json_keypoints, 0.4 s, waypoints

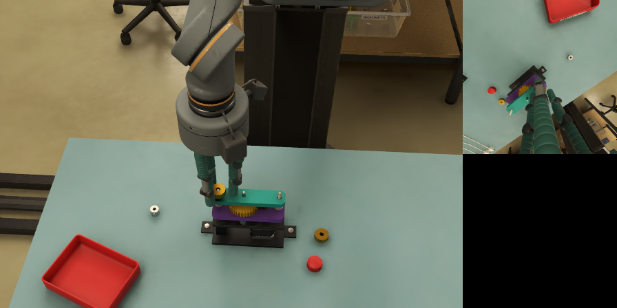R 599 -127 118, -1 0 -100, 4 -100 0, 33. Base. Camera 1155 -46 857, -65 -7 -76, -8 100 -2
{"arm": {"points": [600.2, -127.2, 237.7, 597.9, -100.6, 117.8, 600.1, -153.3, 117.7]}, "base": [0.0, 0.0, 0.000]}

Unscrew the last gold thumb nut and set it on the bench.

{"arm": {"points": [600.2, -127.2, 237.7, 598.5, -110.8, 117.7, 600.0, -143.4, 117.7]}}
